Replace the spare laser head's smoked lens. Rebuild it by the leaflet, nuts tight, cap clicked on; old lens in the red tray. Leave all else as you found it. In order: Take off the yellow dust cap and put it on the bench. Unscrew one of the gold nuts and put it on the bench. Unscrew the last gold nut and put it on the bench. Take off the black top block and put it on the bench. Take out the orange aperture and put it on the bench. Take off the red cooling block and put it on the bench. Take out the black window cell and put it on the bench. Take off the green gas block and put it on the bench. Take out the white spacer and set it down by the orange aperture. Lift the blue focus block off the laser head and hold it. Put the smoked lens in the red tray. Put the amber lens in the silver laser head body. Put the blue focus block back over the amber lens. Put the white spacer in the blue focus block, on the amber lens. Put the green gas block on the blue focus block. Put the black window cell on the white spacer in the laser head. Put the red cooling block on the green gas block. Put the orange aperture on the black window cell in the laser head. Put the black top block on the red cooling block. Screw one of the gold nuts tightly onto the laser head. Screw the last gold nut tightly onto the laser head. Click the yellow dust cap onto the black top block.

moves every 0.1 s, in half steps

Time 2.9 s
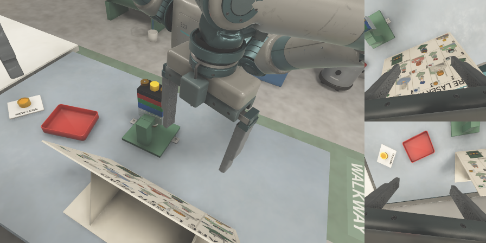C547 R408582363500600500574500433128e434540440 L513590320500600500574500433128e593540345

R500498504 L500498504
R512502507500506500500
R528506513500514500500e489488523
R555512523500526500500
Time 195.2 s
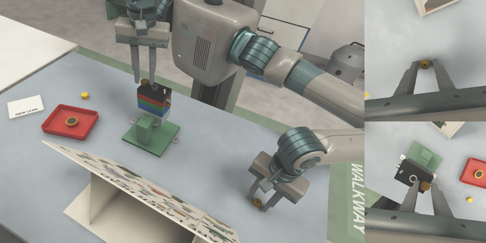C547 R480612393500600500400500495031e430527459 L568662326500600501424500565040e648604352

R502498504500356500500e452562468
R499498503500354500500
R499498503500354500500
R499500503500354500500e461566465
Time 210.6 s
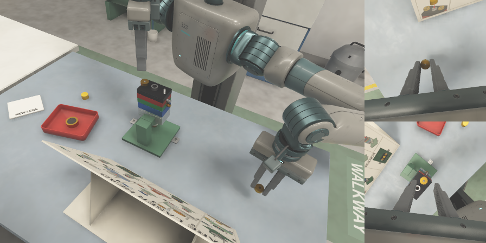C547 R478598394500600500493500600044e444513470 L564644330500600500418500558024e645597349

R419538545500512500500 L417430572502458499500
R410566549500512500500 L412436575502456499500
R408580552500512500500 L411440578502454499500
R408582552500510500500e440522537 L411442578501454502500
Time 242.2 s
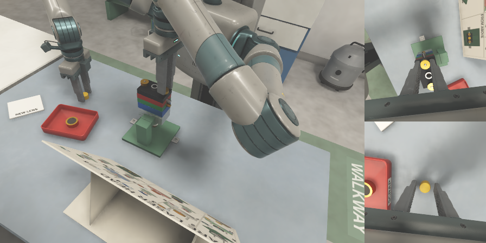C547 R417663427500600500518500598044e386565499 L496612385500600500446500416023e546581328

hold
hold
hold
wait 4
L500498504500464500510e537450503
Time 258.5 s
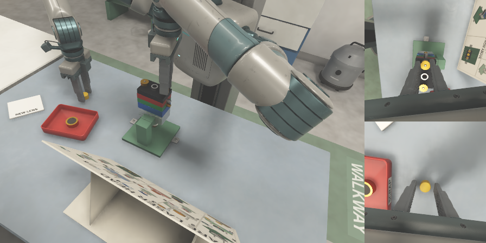C547 R417663427500600500518500598044e386565499 L496612385501600500478500402023e554569330

L497498504501542502500
L497498504501578502500
L497498504501576502500
L499498503501548502500
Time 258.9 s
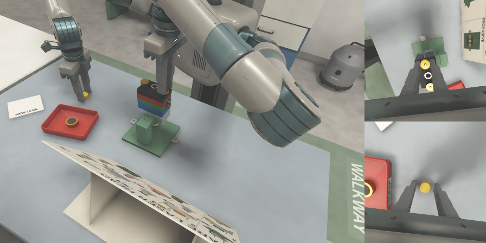C547 R417663427500600500518500598044e386565499 L496612385501600500448500415023e552573329

hold
hold
hold
hold
L501500502500462500510e511482504
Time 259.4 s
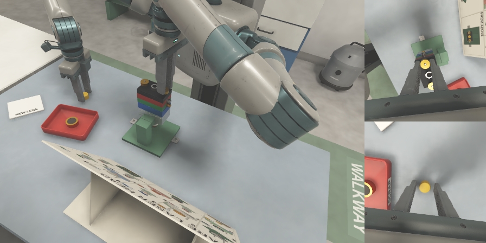C547 R417663427500600500518500598044e386565499 L496612385500600500444500417023e551574329

L501500502500422500508
L503498501500384500500
L503498501500368500500e529454511
L503498501500360500500
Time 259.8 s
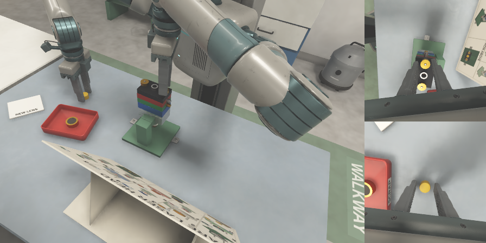C547 R417663427500600500518500598044e386565499 L496612385500600500494500400031e555568330

L501498502500358500500e532446516
L503498501500362500500
L503498501500376500500
L503498501501414502500
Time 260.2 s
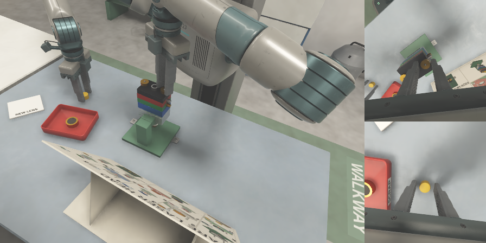C547 R417663427500600500518500598044e386565499 L496613385500600500567500426031e560559333

L503498501501462502469
L501498502501528502500e496508497
L501498502500574500500
L501498502500574500500
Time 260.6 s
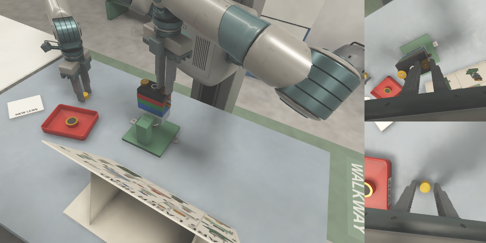C547 R417663427500600500518500598044e386565499 L495612385500600500568500427024e561559333

L504498505500548500500
hold
hold
hold
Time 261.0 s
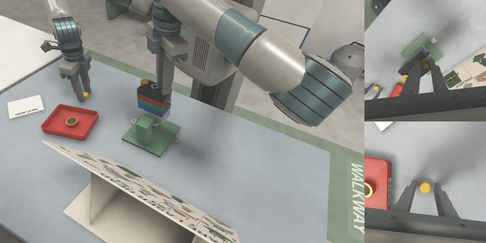C547 R417663427500600500518500598044e386565499 L495612385499600499552500415023e559561332

hold
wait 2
L507498506501542497500
L507498506501578497500e481530492
L506498504501578497500
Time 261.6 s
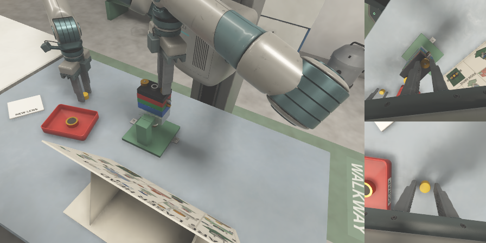C547 R417663427500600500518500598044e386565500 L495612385499600500537500407023e558563331

hold
hold
hold
hold
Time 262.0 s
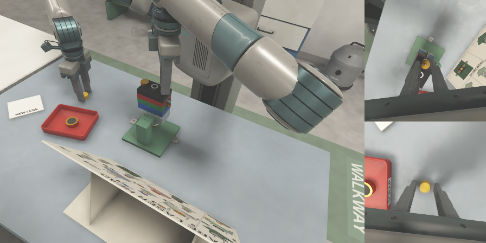C547 R417663427500600500518500598044e386565499 L496612385500600500517500401023e557565331

L501498502500546500500
L501498502500580500500e481532492
L501498502501580502500
L499500503501548502500
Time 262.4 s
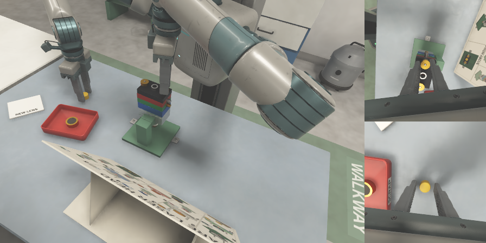C547 R417663427500600500518500598044e386565499 L496612385500600500485500401023e555568330

hold
hold
hold
L503500501500542500500
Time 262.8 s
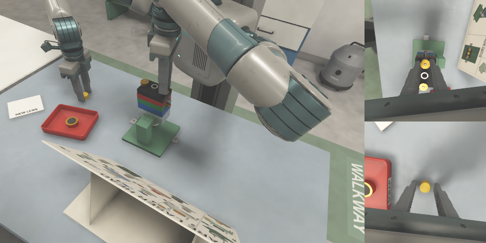C547 R417663427500600500518500598044e386565499 L496612385500600500478500403023e554569330

L503500501500578500500e480532494
L503500501500576500500
L501500502500546500500
hold
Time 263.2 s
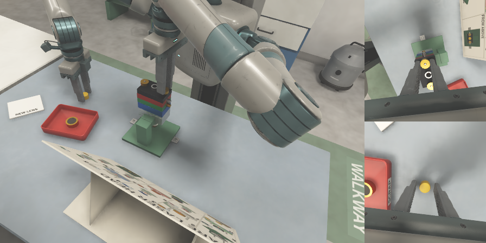C547 R417663427500600500518500598044e386565499 L495612385500600500446500416023e552573329

hold
hold
L504500500500464500510
L504500500500424500508e518474505
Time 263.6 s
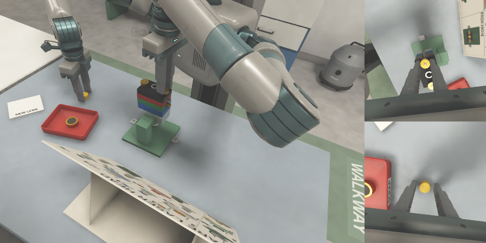C547 R417663427500600500518500598044e386565499 L496612385500600500447500415025e552573329

L503498501500386500500
L503496501500368500500e532450511
L501496502500358500500
L501498502500356500500e532448516
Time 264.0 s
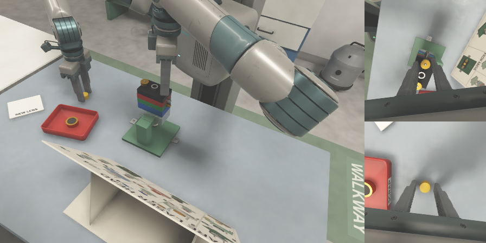C547 R417663427500600500518500598044e386565499 L496612385500600500514500401031e557565331

L501498502500362500500
L503498501500376500500
L503498501500414500500
L503498501501462502469e509488505
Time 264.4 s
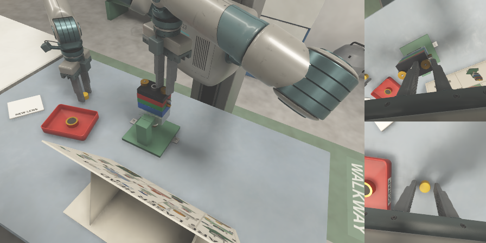C547 R417663427500600500518500598044e386565499 L496612385501600500576500435031e560558333

L503498501501528502500
L501498502501574502500
L501498502500574500500e484528490
L502498504500548500500
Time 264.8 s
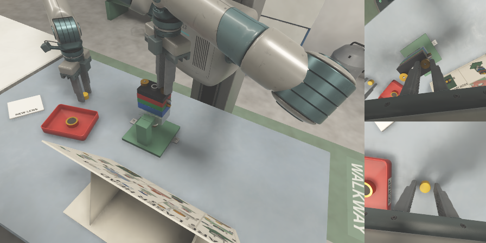C547 R417663427500600500518500598044e386565499 L496612385500600500559500419023e560561332

hold
L504500503
L504500503500500500500
hold
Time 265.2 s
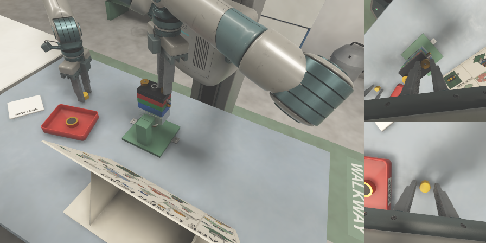C547 R417663427500600500518500598044e386565499 L496612385500600500551500414023e559561332

L504500503500522500500
L504500503500562500500
L502500504500578500500e481532489
L501500502500560500500
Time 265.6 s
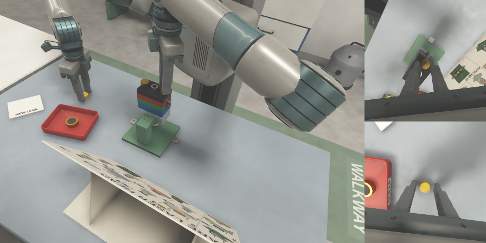C547 R417663427500600500518500598044e386565499 L496612385500600500525500403023e558564331

hold
hold
hold
hold
R501498502500500500460 L501500502500502500517
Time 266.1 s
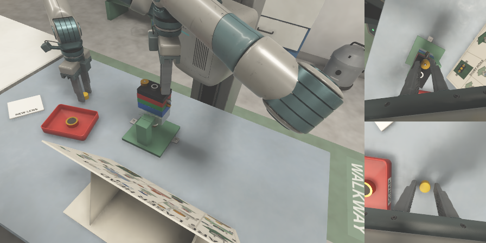C547 R417663427500600500518500598044e386565499 L496612385500600500517500401023e557565331

R501498502500500500460
R501498502500500500468
hold
R503486501 L503488501
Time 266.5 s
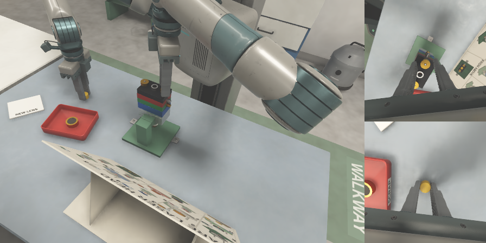C547 R417663427500600500518500598025e386565499 L496613385500600500516500401040e557565331

R503466501 L503472501
R505436497498496501500 L507446501e514460516
R514402493498490501500 L514416502e529436524
R529390486500478500500 L537404498500500500540e549434523
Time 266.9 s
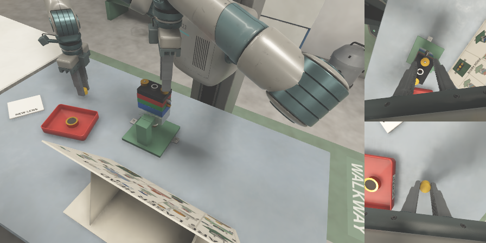C547 R417655426500600500516500599025e387561502 L496606385500600500516500401040e559560333

R546398480500466500500 L565408493500500500540e576440521
R558420473502458499500 L593438487500500500540e604460515
R564436467502454499500 L614472484500500500540e620486505
R563444466502452499500 L623498484500500500540e622514496
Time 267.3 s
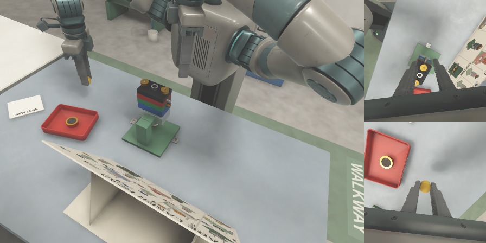C547 R425640422500600500495500600025e391553498 L509594384500600500516500401042e574551336

R564446467500452500500 L627514484500500500540e620534492
R564448467500450500500 L627520484500500500540e622544496
R564448467500450500500 L628520486499500498540e622550500
R565448469500452500500 L626520487499500498516e620554505
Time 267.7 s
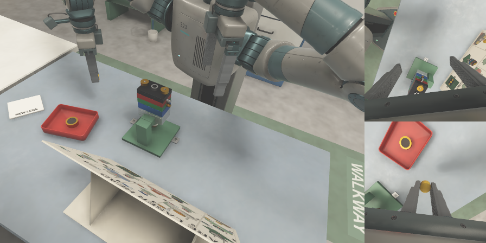C547 R436631417500600500467499594025e395549489 L530596381499600500516500401122e595558335

R563448470499452498500 L625520488501500497500e618558511
R563448470499452498500 L611518487
R562448468499452498500 L589512491
R562448468500452500500 L559508494
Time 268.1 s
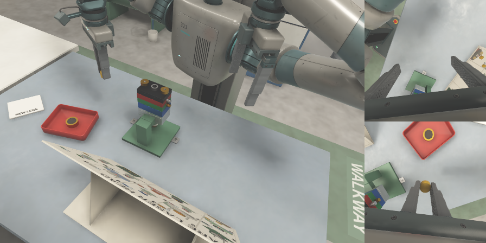C547 R447623411500600500442500582025e400545481 L549600378499600500516500401128e614567337

R561448469500450500500
R561450471500450500500
R561450471499450498500
R565454469499452498500
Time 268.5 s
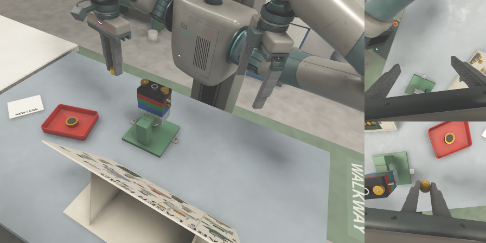C547 R457614405500600500421500562025e405542473 L552600378500600500516500401128e617569338

R567456468500452500500
R566460467500452500500e542488445
R566464467500452500500
R569468468499452498500
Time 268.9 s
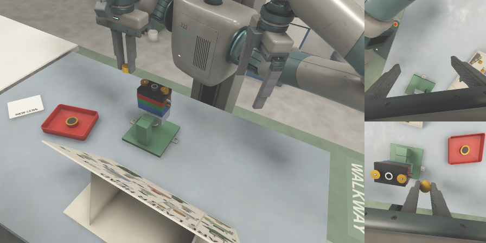C547 R468607399500600501407499537025e412540463 L553600377500600500516500401128e617569338

R571474467499452498500
R572480466498450501500
R573484463498450501500
R570488465498454501500
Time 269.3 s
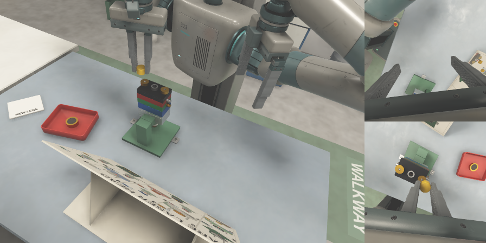C547 R480604393499600500400499510025e420540453 L552600378500600500516500401128e617569338

R561492471499460498500
R544496481499454498500
R524498491499434498500
R510498498500406500500
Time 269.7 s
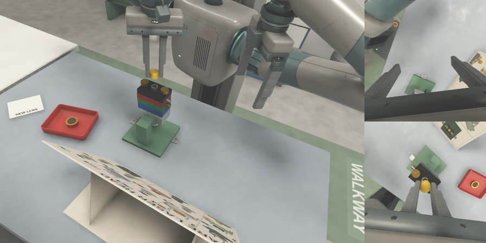C547 R488603389500600500402500482025e425543446 L553600377500600500516500401128e617569338

R501498502500382500500e487548468
R499498503500372500500
R499498503500376500500
R502500504500404500500
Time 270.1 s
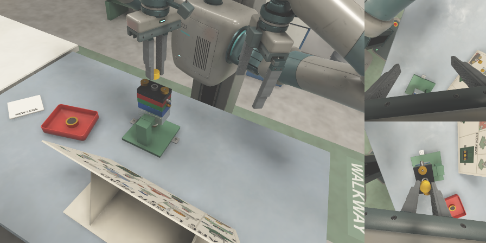C547 R488603389500600500436500423025e423551441 L552600378500600500516500401128e617569338

R502500504500442500500
hold
hold
hold
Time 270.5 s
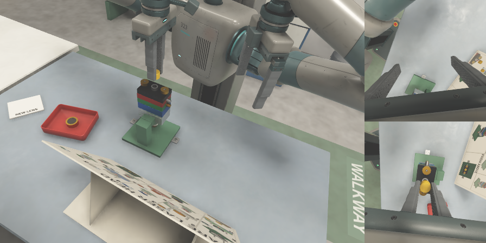C547 R489603389500600500457500410025e422554439 L552600378500600500516500401128e617569338

hold
R499498503
hold
R497498504 L500498504
hold
R498498505
hold
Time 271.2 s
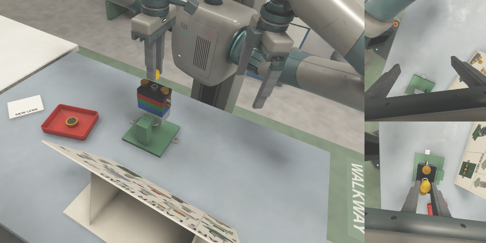C547 R488603389500600500457500410025e422554439 L552600378500600500516500401128e617569338

hold
hold
R499510503
R499522503
R499538503
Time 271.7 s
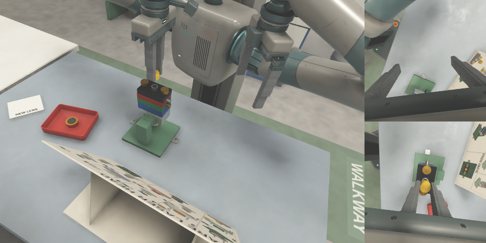C547 R488604389500600500457500410025e422555439 L552600378500600500516500401128e617569338

R499544503
R500540504
R500532504
R502518504
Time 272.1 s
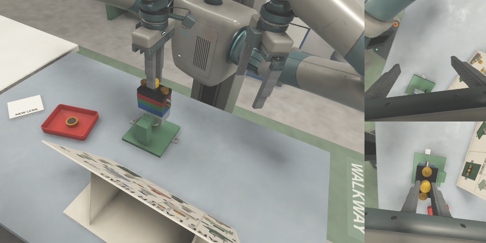C547 R488611389500600500457500410025e420558438 L552600378500600500516500401128e617569338

hold
hold
hold
R501498502
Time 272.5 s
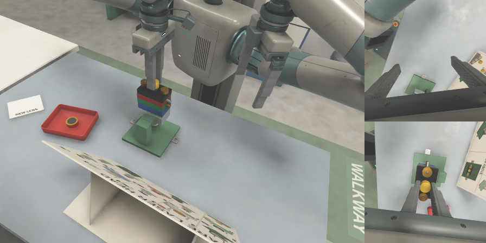C547 R488612389500600500457500410025e420559438 L552600378500600500516500401128e617569338

R499494503
R499488503
hold
R502500504
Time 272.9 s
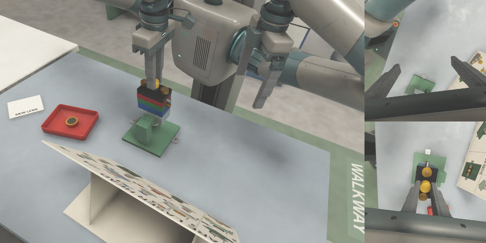C547 R488611389500600500457500410025e420558438 L552600378500600500516500401128e617569338

R501508502
R501510502
hold
hold
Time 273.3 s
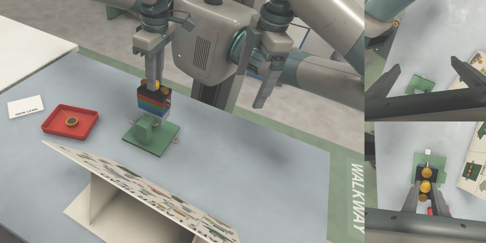C547 R488612389500600500457500410025e420559437 L552600378500600500516500401128e617569338

hold
R500506504
R500512504
R499518503
R499518503
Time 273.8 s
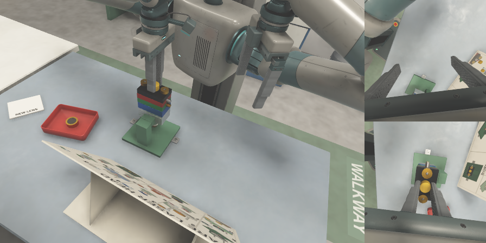C547 R488614389500600500457500410025e420560437 L552600378500600500516500401128e617569338

hold
hold
R499510503
R499504503
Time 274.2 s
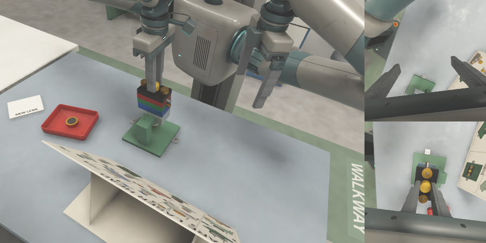C547 R488614389500600499457499410025e420560437 L553600378500600500516500401128e617569338

R499498503
R499492503
hold
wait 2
R499494503
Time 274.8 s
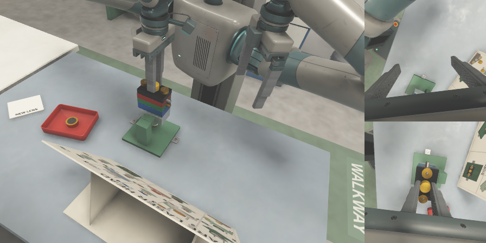C547 R488614389500600500457500410025e420560437 L552600378500600500516500401128e617569338

R499498503500500500519
hold
hold
hold
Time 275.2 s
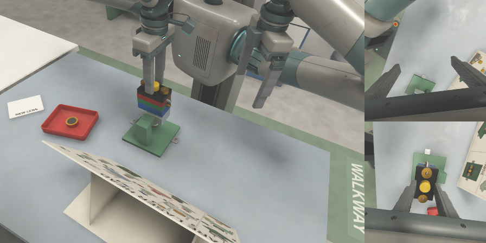C547 R488614389500600500457500410044e420560437 L552600378500600500516500401128e617569338

R502496504
R502480504
R502458504
R500424504
